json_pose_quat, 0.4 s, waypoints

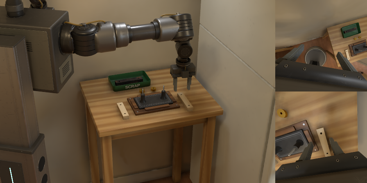R 477 -578 869, 0 0 -100, 43 -91 0, 55. L 336 19 1171, 34 0 -94, 1 -100 0, 110. Base. Camera -1361 -798 1930, 84 20 -51, 23 -97 -1
{"right": {"position": [0.477, -0.578, 0.869], "rotation": [0.001, -0.976, -0.218, -0.002], "gripper": 0.055}, "left": {"position": [0.336, 0.019, 1.171], "rotation": [0.000, -0.985, -0.004, -0.174], "gripper": 0.110}, "base": [0.000, 0.000, 0.000]}

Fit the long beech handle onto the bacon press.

{"right": {"position": [0.474, -0.585, 0.866], "rotation": [-0.002, -0.970, -0.242, 0.002]}, "left": {"rotation": [-0.001, -0.985, -0.004, -0.170]}}
